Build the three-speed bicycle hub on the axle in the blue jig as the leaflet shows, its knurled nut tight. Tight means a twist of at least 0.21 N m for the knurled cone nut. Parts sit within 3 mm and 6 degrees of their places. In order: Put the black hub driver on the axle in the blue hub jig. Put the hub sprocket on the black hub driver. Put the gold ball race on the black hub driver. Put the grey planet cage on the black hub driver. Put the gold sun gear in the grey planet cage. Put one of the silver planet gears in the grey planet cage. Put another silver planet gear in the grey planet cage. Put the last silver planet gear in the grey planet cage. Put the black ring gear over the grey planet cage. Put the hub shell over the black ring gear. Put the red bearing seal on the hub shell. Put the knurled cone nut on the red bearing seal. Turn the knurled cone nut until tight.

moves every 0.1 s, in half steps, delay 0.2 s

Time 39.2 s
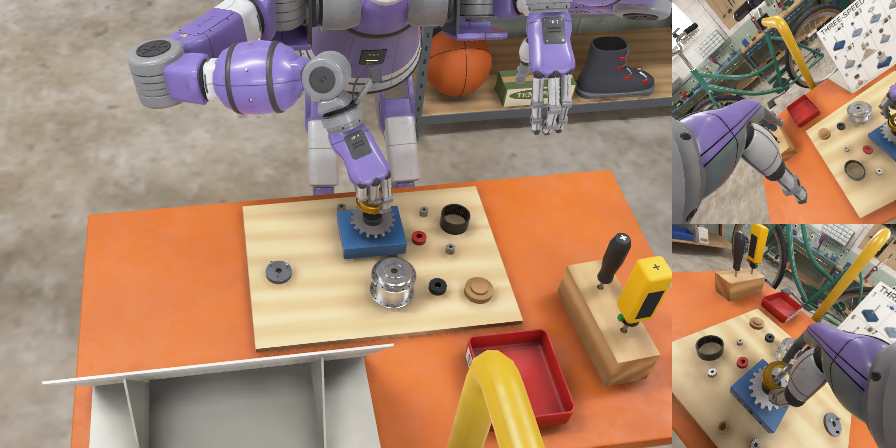C548 R525745484512599507543501410031t515515624i515577625m506545563r490542557e435711520 L582699493500600500490500600096t515512623i521394624m504394625r487393622e638686552

R498510501
R500502500
hold
hold
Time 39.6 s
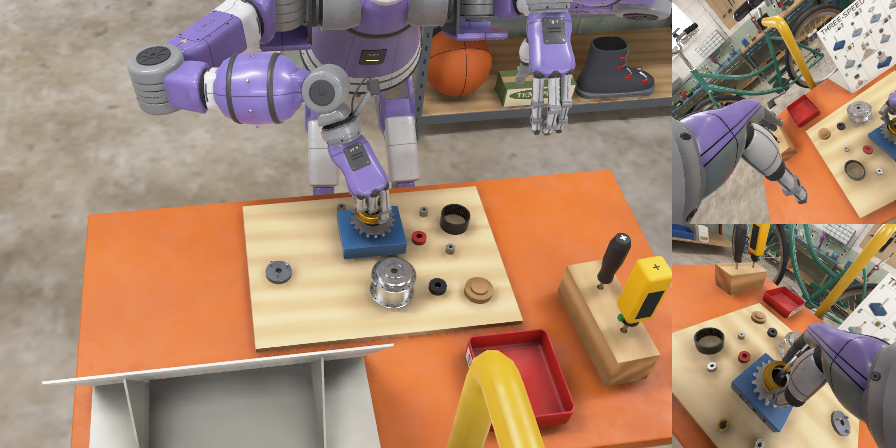C548 R524750484512599507543501410031t515515624i515577625m506545563r490542557e434714521 L582699493500600500490500600096t515512623i521394624m504394625r487393622e638686552

hold
hold
Rt502510499m500500499r500501499
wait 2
R500500500
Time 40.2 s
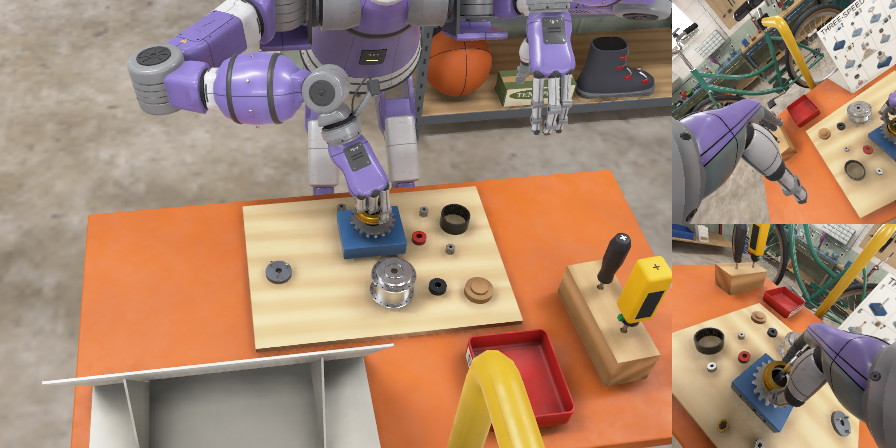C548 R524750484512599507543501410031t516515624i515577625m507545563r490543556e434714521 L582699493500600500490500600096t515512623i521394624m504394625r487393622e638686552

R503502501
hold
R503502501
R500504500
R500508500
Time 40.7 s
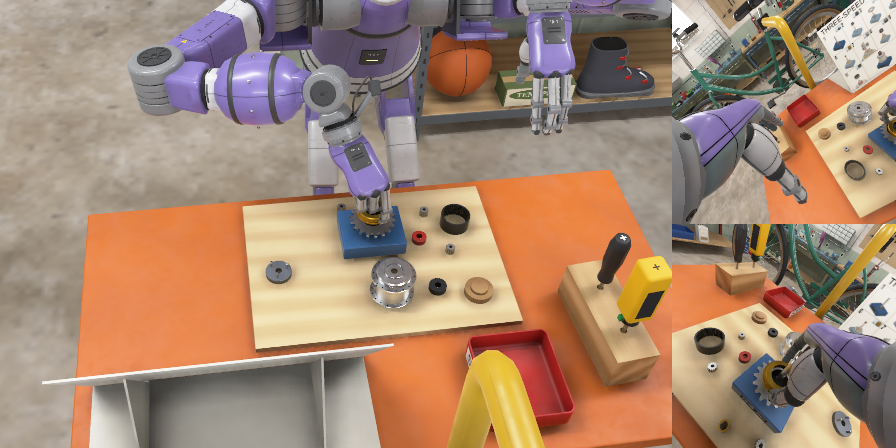C548 R525751485512599507543501410031t516515624i515577625m507545563r490543556e435714520 L582699493500600500490500600096t515512623i521394624m504394625r487393622e638686552

R500508500
R500508500e498498501
Re498496501
hold
